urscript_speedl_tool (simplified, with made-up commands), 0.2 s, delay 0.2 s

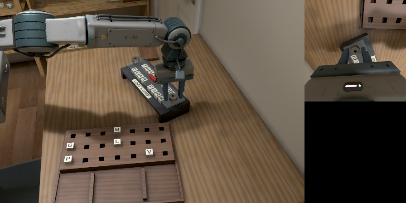R 52 610 688, 0 100 0, -98 0 -20, 38. Camera 697, -2 68 73, 100 2 0

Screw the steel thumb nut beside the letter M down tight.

speedl(in_tool([0.001, 0.001, -0.001, -0.03, -0.01, -1.97]), a=5)
rq_move(167)
